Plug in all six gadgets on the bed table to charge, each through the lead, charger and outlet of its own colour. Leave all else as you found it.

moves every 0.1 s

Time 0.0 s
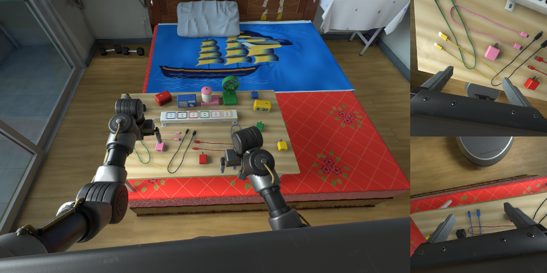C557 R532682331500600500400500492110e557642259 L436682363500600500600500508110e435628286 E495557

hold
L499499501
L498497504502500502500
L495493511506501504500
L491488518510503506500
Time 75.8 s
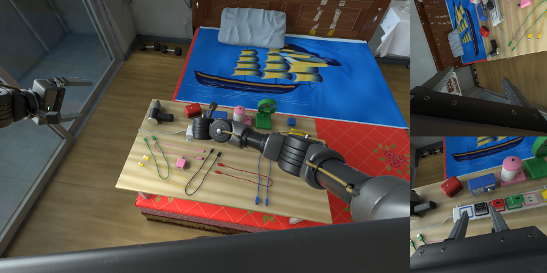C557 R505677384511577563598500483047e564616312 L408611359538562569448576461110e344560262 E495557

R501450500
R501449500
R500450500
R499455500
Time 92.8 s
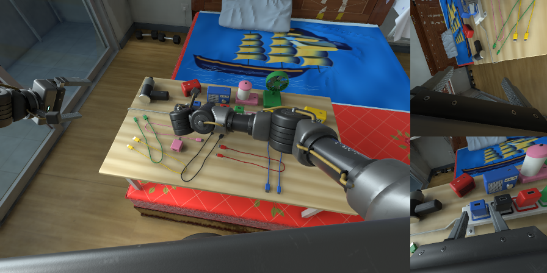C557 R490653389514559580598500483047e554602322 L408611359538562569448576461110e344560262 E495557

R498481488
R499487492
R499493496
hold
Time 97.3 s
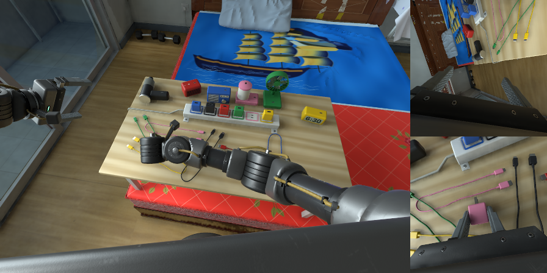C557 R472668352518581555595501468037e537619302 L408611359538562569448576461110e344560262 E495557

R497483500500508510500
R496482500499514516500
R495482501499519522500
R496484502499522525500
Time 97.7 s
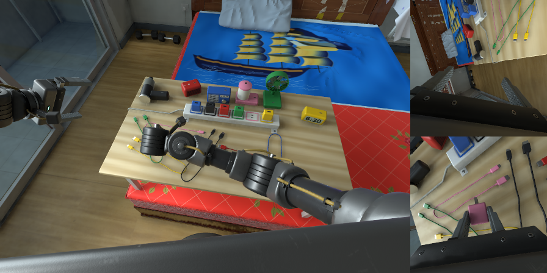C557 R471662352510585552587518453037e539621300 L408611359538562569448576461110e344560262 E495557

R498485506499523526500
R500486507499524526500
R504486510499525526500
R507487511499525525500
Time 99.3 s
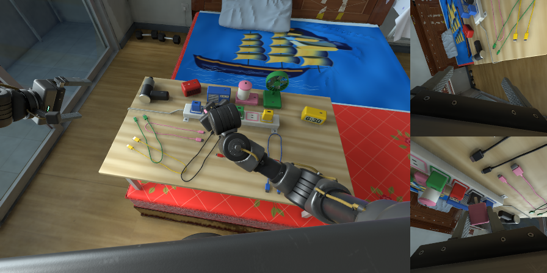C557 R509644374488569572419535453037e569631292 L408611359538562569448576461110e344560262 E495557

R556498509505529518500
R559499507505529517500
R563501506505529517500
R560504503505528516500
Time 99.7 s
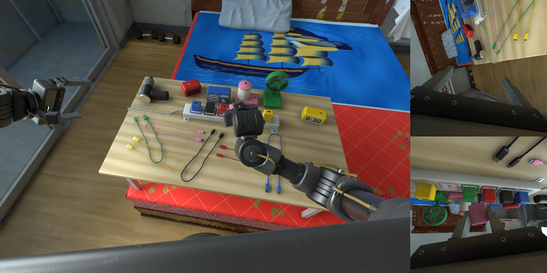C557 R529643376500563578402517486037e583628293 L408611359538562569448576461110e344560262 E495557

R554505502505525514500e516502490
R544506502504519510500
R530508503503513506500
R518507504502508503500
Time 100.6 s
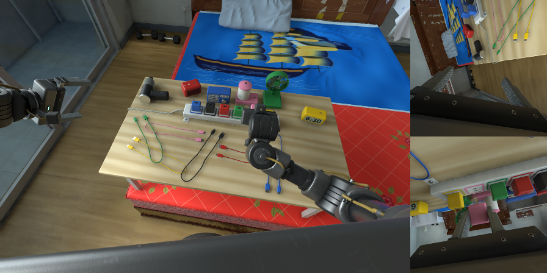C557 R549647377514559580402500517037e588630287 L408611359538562569448576461110e344560262 E495557

R501502503
R502505508
R503510513
R503512515
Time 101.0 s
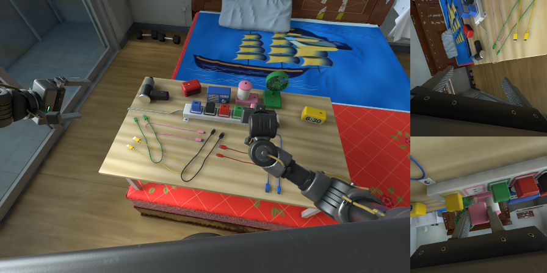C557 R550650381515559580402501517037e588631285 L408611359538562569448576461110e344560262 E495557

R503513514
R503512510
R502509505
R501506502
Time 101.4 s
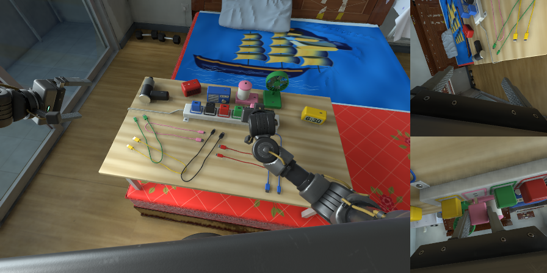C557 R551654385514559580401500517037e586633283 L408611359538562569448576461110e344560262 E495557

R500506500
R500507500
R500507500
R500506500500500501500
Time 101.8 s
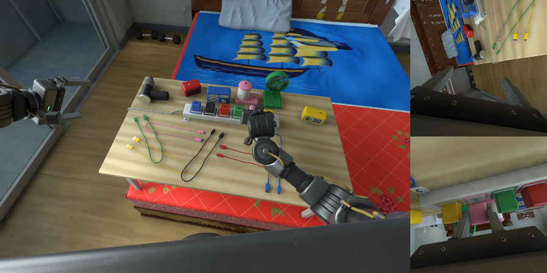C557 R551657385514559580401500517037e586633281 L408611360538562569448576461110e344560262 E495557

hold
hold
R501502501
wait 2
R500506500
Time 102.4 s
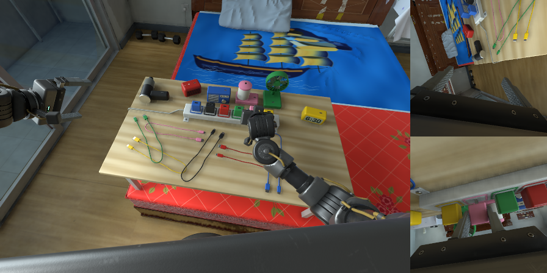C557 R551657385513559580401499517037e586634281 L408611360538562569448576461110e344560262 E495557

R500509500
R500512500
R500512500
R500514500
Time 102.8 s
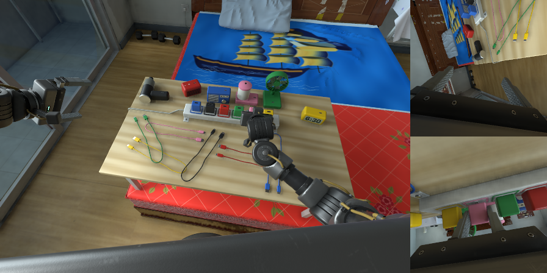C557 R551659385514557581401499517037e585634281 L408611360538562569448576461110e344560263 E495557

R500516500
hold
hold
R500506500e502499502
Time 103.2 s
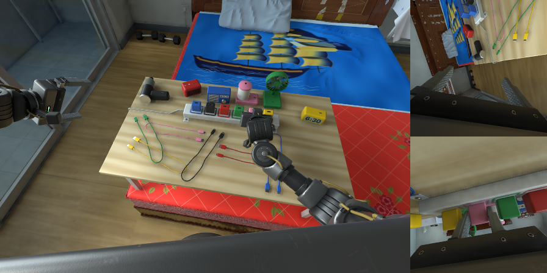C557 R551660385514557581401499517037e585635280 L408611360538562569448576461110e344561263 E495557

R500500500
R500499500
R500499500499500500510
hold
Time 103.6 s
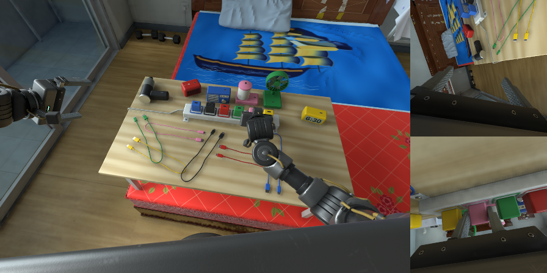C557 R550660385514559580401500517045e585634280 L408611359538562569448576461110e344560262 E495557

hold
hold
R500500500
R500498497
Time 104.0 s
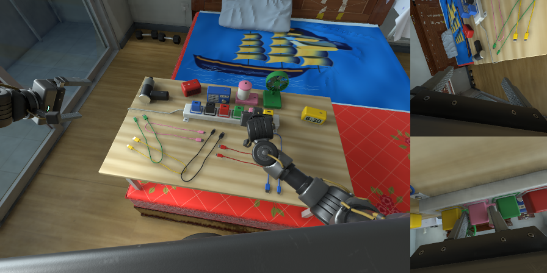C557 R550660384514559580401500517047e585634280 L408611359538562569448576461110e344560262 E495557

R499495494
R499489490
R498484486
R497479484
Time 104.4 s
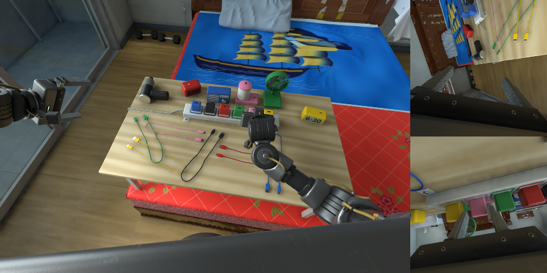C557 R550655380514559580401500517047e587633280 L408611359538562569448576461110e344560262 E495557

R497478485
R498481488
R499487492
R499493496e501495509
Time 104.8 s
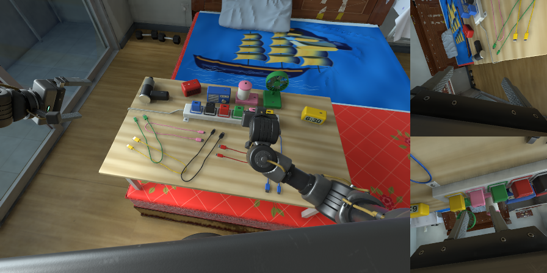C557 R549648376513559580401500517047e588631284 L408611360538562569448576461110e344560262 E495557

hold
hold
hold
R501492504501498498500
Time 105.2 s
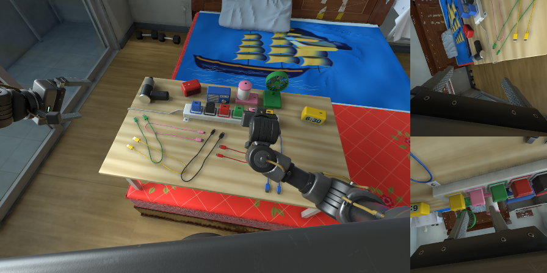C557 R549648376514559580401500517047e589631285 L408611359538562569448576461110e344560262 E495557

R502482509503496495500
R505467519508492490500
R506456526512488485500
R505446532515483480500
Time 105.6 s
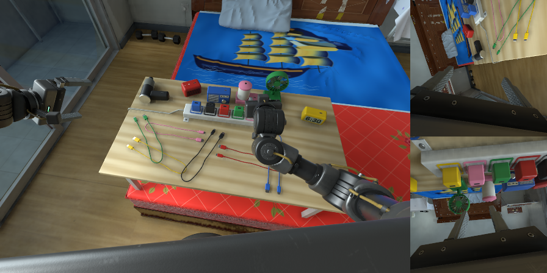C557 R551634384512547588401515505047e593627290 L408611359538562569448576461110e344560262 E495557

R502443532517480478500e536475514
R498444529517478476500e541471513
R495448523517477475500e542467511 L501500500500500500460
R492454517515476474500 L508501500498497497460
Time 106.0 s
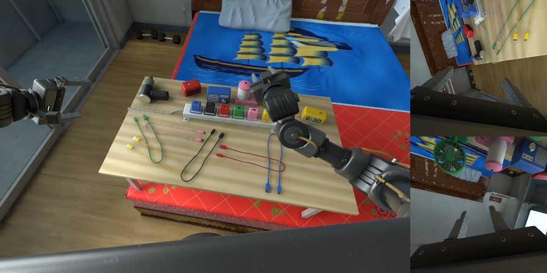C557 R550612395496524597413548485047e607616295 L408611360538562569448576461110e344560262 E495557

R491460511514475474500 L518503500496494494460
R491468504511474473500 L533508500492489488500
R493477498509474473500 L546514501489485484460
R497487492506474472500 L554519501488482481460
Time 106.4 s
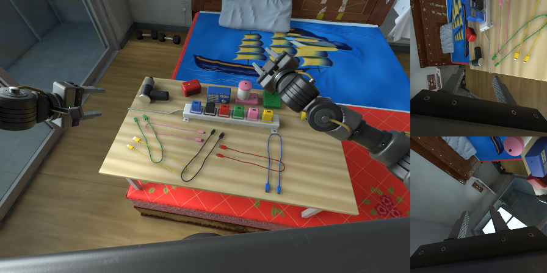C557 R547600396471517594445578470047e622601297 L422615360538563568469577445058e347564270 E495557

R502496487503474472500 L556522501487481480460e524520541
R510505479500474471500 L555523501487481480474e527522540
R518512473497475470500 L556524501487481480500e532523541
R530519467493477470500 L557525501487481481500
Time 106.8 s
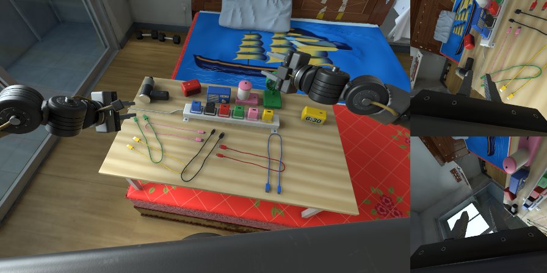C557 R551602388451533581492591458047e636583294 L444625360538565566507569428025e358573286 E495557

R538524464490480472500 L555526501487481481500
R540522465489484477500 L555526502487480481500
R534518470489489483500 L554526502487480482500
R525512479492493488500 L554527502488481482500
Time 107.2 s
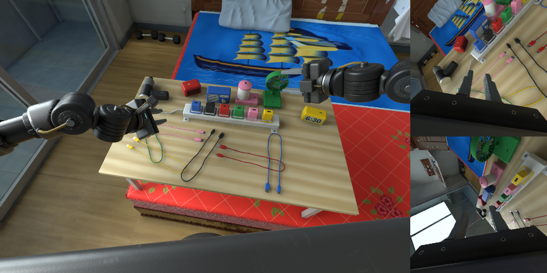C557 R565610375450557565526582448047e645570287 L466635361537567564542549424025e374584299 E495557

R517508487494496493500 L554528502488481482500e547531519
R508505493 L553529503488481482500e548531515
L553528504488481483500e550531511
R500501499499500499500 L552530504488481483500e550533505
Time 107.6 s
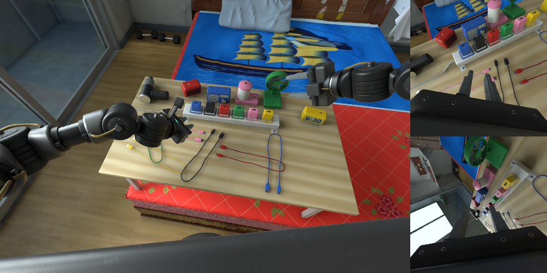C557 R568612373451562562531578446047e646567285 L487647362537569562570523432025e393597305 E495557

L550529504489482484500
L542528505491485487500
L533525506493488490500
L521518506496492493500
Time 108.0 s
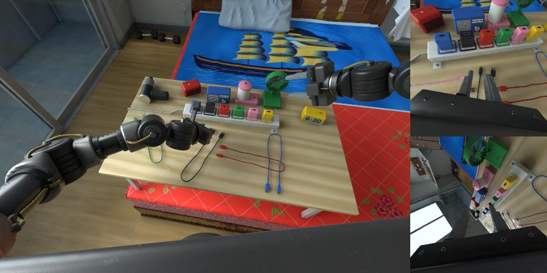C557 R568612373451562561531578446047e646567286 L503658364536571560584502446025e411608304 E495557

L512513504498496496500
L504506503
hold
L500500500500500500500
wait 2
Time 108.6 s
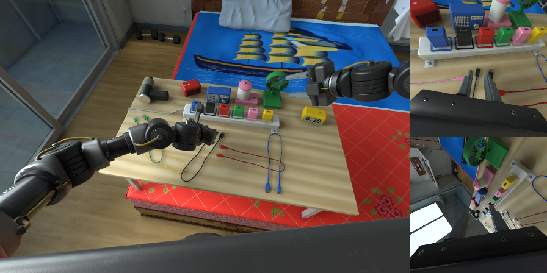C557 R568612373451562561531578446047e646567286 L506660365537571560586500448025e415610304 E495557

hold
L500503502
L502507504
L504512506
L504514507
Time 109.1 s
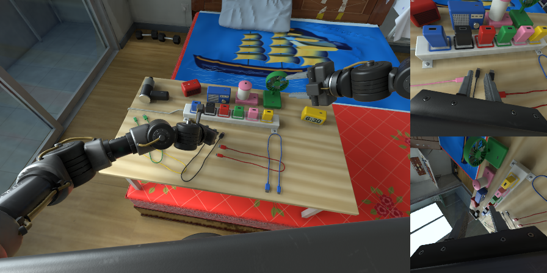C557 R568612373451562561531578446047e646567286 L506662366537571560586500448025e417610304 E495557

L504514507e507499502
L503513506
L503510504
L501509502
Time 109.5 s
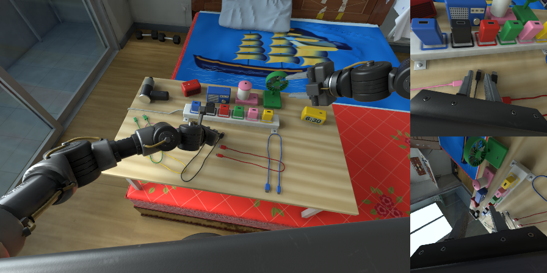C557 R568612373451562561531578446047e646567286 L508668368536571560586500448025e419611304 E495557

L501506501
L501504501
L501502501
L500501500
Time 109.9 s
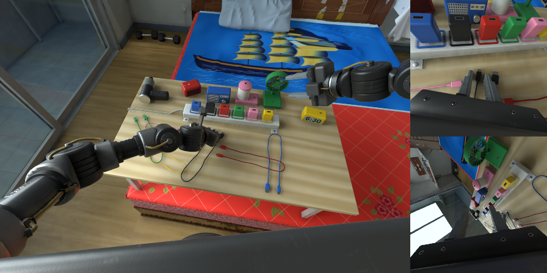C557 R568612373451562561531578446047e646567286 L508670369537571560586500448025e421611304 E495557

hold
L499499500500501500475
L500499500
hold
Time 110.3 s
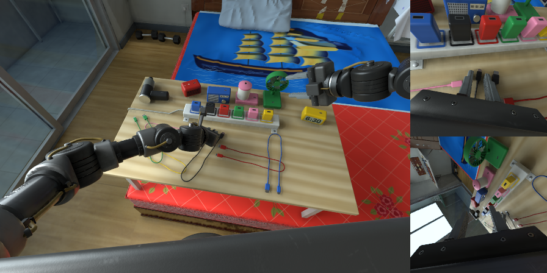C557 R568612373451562561531578446047e646567286 L508670369537571560585500448017e420611304 E495557

hold
hold
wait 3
L499494500500499499500
L498486501499497498500
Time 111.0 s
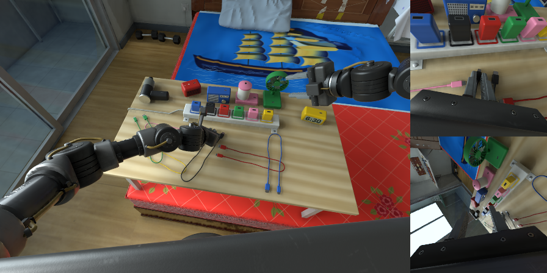C557 R568612373451562561531578446047e646567286 L508669369537571560585500448011e420611304 E495557

L493475504497491494500
L489468506494485490500
L484468509491478485500e494505495
L481472511489474481500
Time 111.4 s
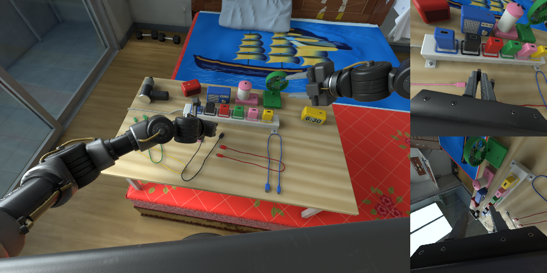C557 R568612373451562561531578446047e646567286 L504658371535571562592485465011e418612303 E495557

L479478513489472480500
L478482513489471479500
L479485513489470479500
L479488512490470479500e508513487
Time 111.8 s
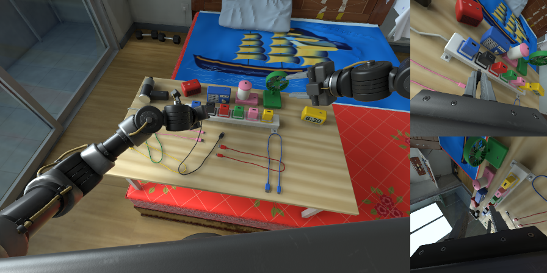C557 R568611373451562561531578446047e646567286 L496650376530571563589456507011e419617297 E495557

L479489513491471479500e508512488
L479491513491471479500e509512488
L479492513491471478500e512512488
L479493513492471479500
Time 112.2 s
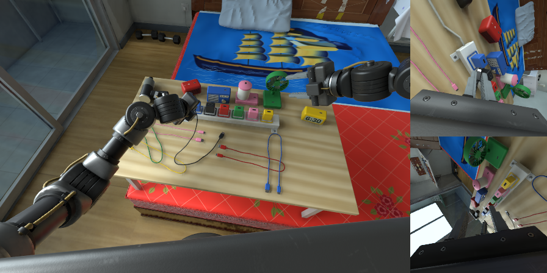C557 R568612373451562561531578446047e646567286 L488646381526572565562436545011e423622293 E495557

L479494513493470478500
L479495513493471478500
L479496513493471478500
L479497513494471478500
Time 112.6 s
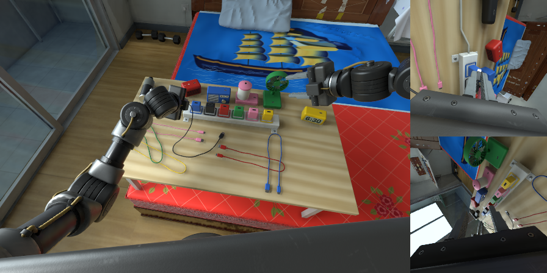C557 R568612373451562561531578446047e646567286 L480645386522572566524430568011e429626289 E495557

L478498514494470478500e508503496
L479499514495470478500
L479498514495471478500
L479499514496471477500
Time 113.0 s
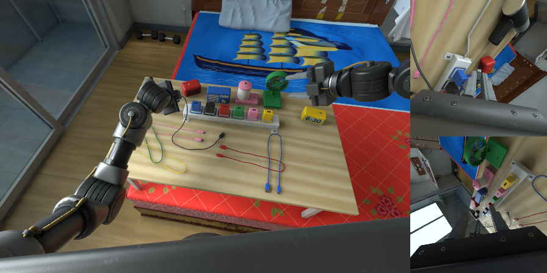C557 R568612373451562561531578446047e646567286 L472644392517572568473437573011e433627287 E495557

L479500515496471478500e517501499
L479501515497471478500e519499501
L480503515497471477500e523497502
L479504515497470477500e521495504
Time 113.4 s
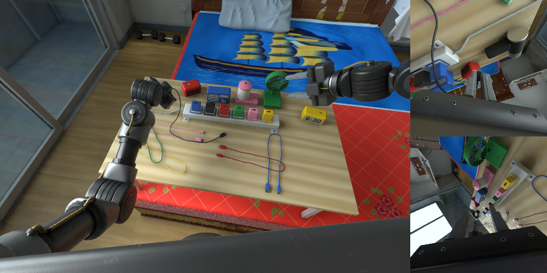C557 R568612373451562561531578446047e646567286 L463645398512571569425461553011e441627287 E495557

L480506516498470477500
L479507518498471478500
L482509518499475481500
L485510516499479484500
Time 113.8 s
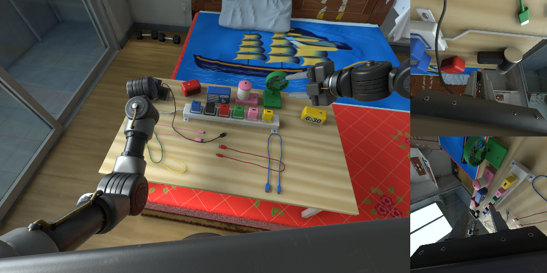C557 R568611373451562561531578446047e646567286 L455648405507571570403489520011e449623291 E495557

L490510513500486489500
L495509510500492494500
L498506506500497498500
hold
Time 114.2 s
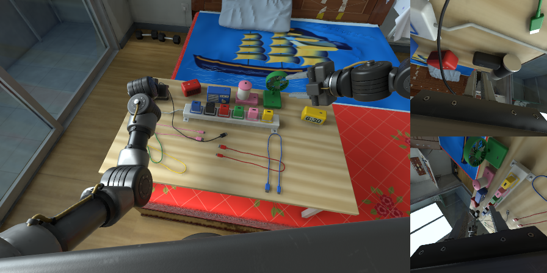C557 R568612373451562561531578446047e646567286 L452651409504571570400500507011e451620294 E495557

hold
hold
hold
hold
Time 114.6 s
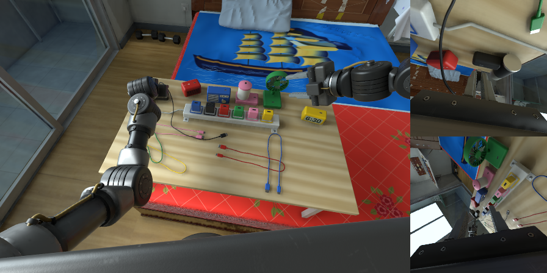C557 R568611373451562561531578446047e646567286 L452651410505571570400500507011e451620294 E495557

hold
hold
hold
hold
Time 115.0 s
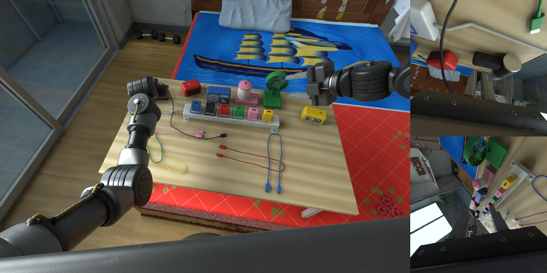C557 R568612373451562561531578446047e646567286 L452651409505571570400500507011e451620294 E495557

hold
hold
hold
hold
